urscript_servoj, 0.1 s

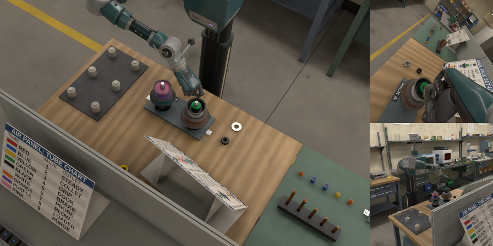R joints 102 23 -108 123 75 -38 26, 362 128 1058, 2 0 -100, 15 99 0, 25, tips 16 19 107, 16 75 107, 6 45 63, -10 43 56, -22 42 51. Torso joints 786. Base. Camera 1266 632 2506, -45 -26 -85, -55 83 4
servoj([1.7830, 0.4046, -1.8900, 2.1424, 1.3053, -0.6688, 0.4562])
rq_move(188)
set_thumb([0.016, 0.019, 0.107])
set_index([0.016, 0.075, 0.107])
set_middle([0.006, 0.045, 0.063])
set_ring([-0.010, 0.043, 0.056])
set_little([-0.022, 0.042, 0.051])
set_torso([0.786])
set_base([0.000, 0.000, 0.0000])

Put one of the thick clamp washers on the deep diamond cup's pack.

servoj([1.7447, 0.3239, -1.9043, 2.0497, 1.3977, -0.6175, 0.2683])
rq_move(228)
set_thumb([0.016, 0.026, 0.105])
set_index([0.017, 0.068, 0.105])
set_ring([-0.011, 0.043, 0.056])
set_little([-0.021, 0.042, 0.051])
set_torso([0.788])
